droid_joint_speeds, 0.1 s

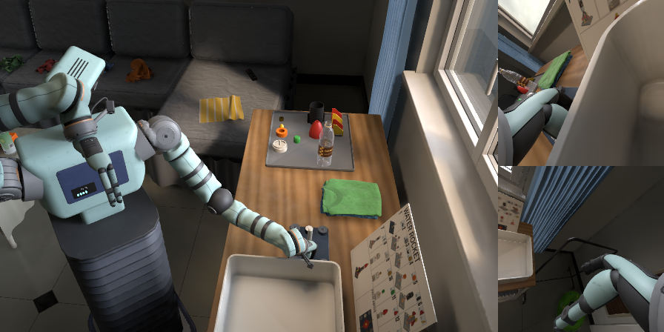R joints 149 48 -90 90 -103 105 -142, 405 -10 643, 0 0 -100, 100 0 0, 81, tips 13 -10 103, 18 89 104, 3 90 105. L joints 27 22 22 62 9 -108 122, 434 553 29, 0 0 -100, 31 -95 0, 19, tips 12 -18 104, 12 -62 105, 5 -37 62. Torso joints 293. Base. Camera 1138 -107 1242, -66 40 -63, 53 85 -2

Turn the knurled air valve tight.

[0.00, 0.00, 0.00, 0.00, 0.00, 0.00, 0.00, 0.00, 0.000, 0.000, 0.000, 0.000, 0.000, 0.000, 0.000, 0.000, 0.000, -0.04, 0.01, -0.03, 0.05, 0.03, 0.04, -0.08, 0.82, -0.002, -0.029, 0.010, 0.000, 0.025, 0.000, 0.000, 0.000, 0.000, 0.000, 0.000, 0.000, 0.00]
